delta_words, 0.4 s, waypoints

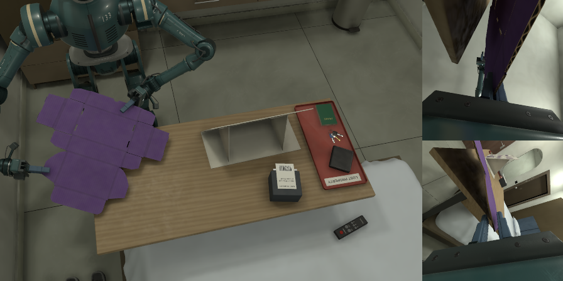R -597 1381 650, 98 22 1, 22 -95 -22, 20. L -333 1382 947, -57 -10 -82, 26 -96 -6, 3. Base. Camera 2283, 3 86 50, 100 -4 0

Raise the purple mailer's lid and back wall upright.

R right 11 down 2 close 2 L right 0 tipaway 0 close 3 B500500500
